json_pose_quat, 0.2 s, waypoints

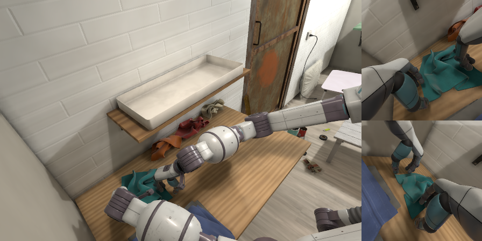R 891 85 48, 1 0 -100, 99 -12 1, 45, tips 21 26 153, 30 90 155, 6 91 155. L 1025 210 52, 1 -1 -100, -80 60 -1, 45, tips 21 -26 153, 30 -91 155, 6 -91 155. Base. Camera 617 558 844, 27 -75 -61, -96 -25 -11
{"right": {"position": [0.891, 0.085, 0.048], "rotation": [0.002, 0.749, 0.663, 0.002], "gripper": 0.045, "thumb": [0.021, 0.026, 0.153], "index": [0.030, 0.090, 0.155], "middle": [0.006, 0.091, 0.155]}, "left": {"position": [1.025, 0.210, 0.052], "rotation": [0.002, -0.449, 0.894, -0.007], "gripper": 0.045, "thumb": [0.021, -0.026, 0.153], "index": [0.030, -0.091, 0.155], "middle": [0.006, -0.091, 0.155]}, "base": [0.000, 0.000, 0.000]}

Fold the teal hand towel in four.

{"right": {"position": [0.894, 0.087, 0.038], "rotation": [0.000, 0.749, 0.662, 0.003], "middle": [0.006, 0.090, 0.155]}, "left": {"position": [1.025, 0.210, 0.041], "rotation": [0.003, -0.445, 0.896, -0.005]}}
